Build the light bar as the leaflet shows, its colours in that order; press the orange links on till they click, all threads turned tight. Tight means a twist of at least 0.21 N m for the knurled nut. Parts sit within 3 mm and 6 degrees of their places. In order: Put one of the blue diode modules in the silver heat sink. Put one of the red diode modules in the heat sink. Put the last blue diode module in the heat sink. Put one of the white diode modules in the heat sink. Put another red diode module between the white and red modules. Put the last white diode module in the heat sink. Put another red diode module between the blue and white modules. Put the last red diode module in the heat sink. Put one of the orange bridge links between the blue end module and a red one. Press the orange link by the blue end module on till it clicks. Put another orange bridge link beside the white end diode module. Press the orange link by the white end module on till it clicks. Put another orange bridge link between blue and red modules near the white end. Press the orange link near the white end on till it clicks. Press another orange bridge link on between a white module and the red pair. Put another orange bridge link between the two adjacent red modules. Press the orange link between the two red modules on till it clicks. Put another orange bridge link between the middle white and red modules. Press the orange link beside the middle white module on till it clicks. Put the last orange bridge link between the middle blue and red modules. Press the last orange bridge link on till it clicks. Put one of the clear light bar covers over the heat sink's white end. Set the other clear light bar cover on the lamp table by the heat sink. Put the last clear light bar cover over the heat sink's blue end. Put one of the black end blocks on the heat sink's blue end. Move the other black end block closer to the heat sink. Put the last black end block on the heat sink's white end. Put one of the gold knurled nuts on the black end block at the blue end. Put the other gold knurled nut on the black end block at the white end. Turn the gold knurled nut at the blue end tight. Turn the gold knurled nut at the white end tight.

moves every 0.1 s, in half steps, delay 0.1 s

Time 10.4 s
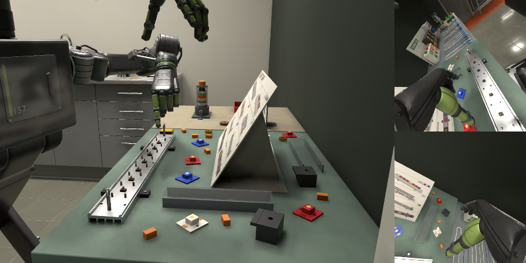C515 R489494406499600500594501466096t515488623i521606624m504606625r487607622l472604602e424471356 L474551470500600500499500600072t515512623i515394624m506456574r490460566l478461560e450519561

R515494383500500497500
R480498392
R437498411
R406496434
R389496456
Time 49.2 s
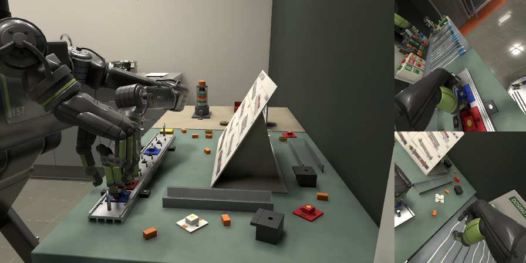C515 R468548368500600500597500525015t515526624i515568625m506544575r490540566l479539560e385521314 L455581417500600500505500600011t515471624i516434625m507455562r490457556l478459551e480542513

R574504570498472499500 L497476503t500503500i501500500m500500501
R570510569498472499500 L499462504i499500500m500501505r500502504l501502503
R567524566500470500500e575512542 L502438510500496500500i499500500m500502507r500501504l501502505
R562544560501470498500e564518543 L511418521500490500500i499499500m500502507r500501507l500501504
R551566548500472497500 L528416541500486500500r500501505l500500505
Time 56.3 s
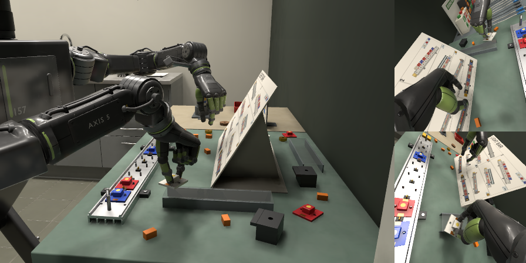C515 R485569417500600500557500582007t515532624i516562625m506545563r490542557l478542551e425536339 L508556487500600500451500587015t515474625i515432625m507457574r490460566l478461560e447519563

R448496593500468500500
R450498594502470501500
R448498596502470501500
R447498594501472498500
R448500593501474498500
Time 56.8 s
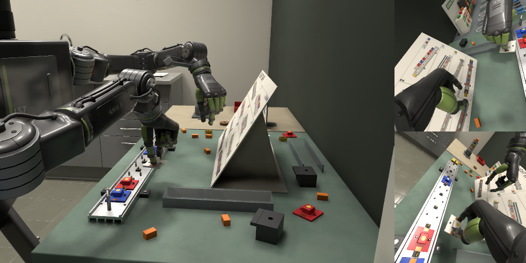C515 R471568443499600500530501595007t515532624i516562625m506545563r490542556l478542551e435536353 L508556487500600500451500587015t515474625i515432625m507457574r490460566l478461560e447519563

R452506588500478500500
R460514574500482500500
R476524540
R491524511503498500500
R497514497
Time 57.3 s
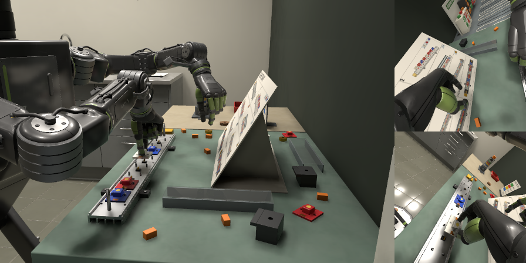C515 R461572464500600499512501599007t515532624i516562625m506545563r490542556l478542551e441538368 L508556488500600500451500587015t515474625i515432625m507457574r490460566l478461560e448519563

hold
hold
hold
hold
hold
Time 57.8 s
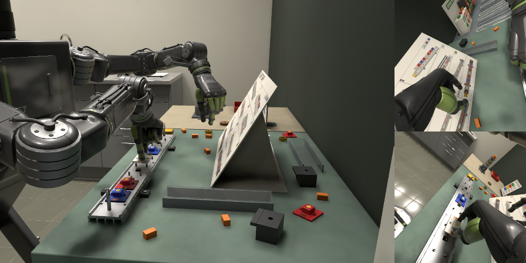C515 R461574464500600500512500599007t515532624i516562625m506545563r490542556l478542551e441540368 L508556487500600500451500587015t515474625i515432625m507457574r490460566l478461560e448519563

R497496497
hold
hold
hold
R494498498500502500500
R491502495500508500500
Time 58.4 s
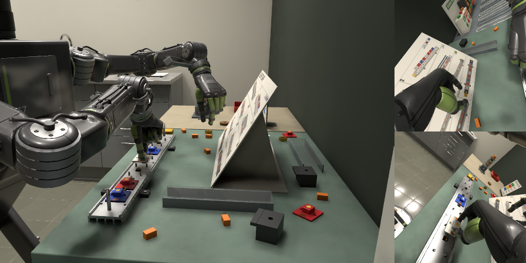C515 R460574464500600500512500599007t515532624i516562625m506545563r490542556l478542551e441540368 L508556487500600500451500587015t515474625i515432625m507457574r490460566l478461560e448519563

R490504494500510500500
R493504496500508500500
R497508497
R497510497
R498510499
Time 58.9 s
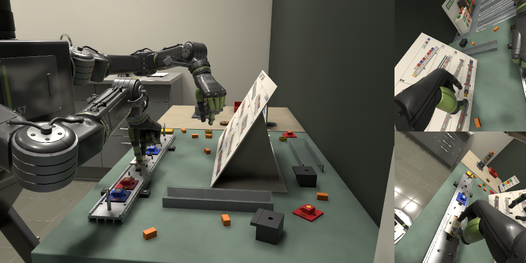C515 R459576463500600500518500598007t515532624i516562625m506545563r490542556l478542551e440541366 L508556487500600500451500587015t515474625i515432625m507457574r490460566l478461560e448519563

R497508500
R496510499t506532486i505470486
R496510499
R497510497
R497510497
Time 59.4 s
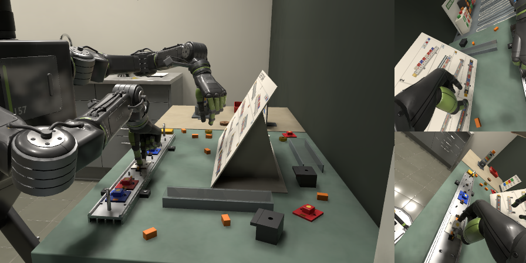C515 R459579463500600500518500598007t515532624i516562625m506545563r490542556l478542551e439543366 L508556487500600500451500587015t515474625i515432625m507457574r490460566l478461560e448519563

R497510497
hold
R496508499
R498498499
hold
hold
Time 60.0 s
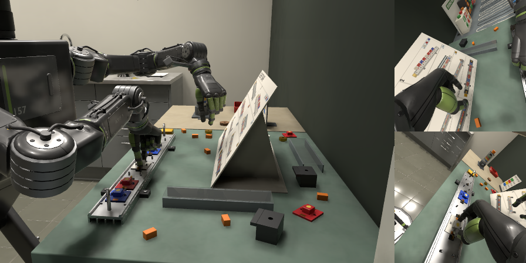C515 R459579463500600500518500598007t515532624i515562625m506545563r490542556l478542551e439543366 L508556487500600500451500587015t515474625i515432625m507457574r490460566l478461560e448519563

hold
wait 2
R496500499t504520493i503481493 L497486497t500499500i500501500
Rt501504499i501497499 L497472500
Rt500498500i500502500 L497450500
R496498499t500496500i500503500 L497432500
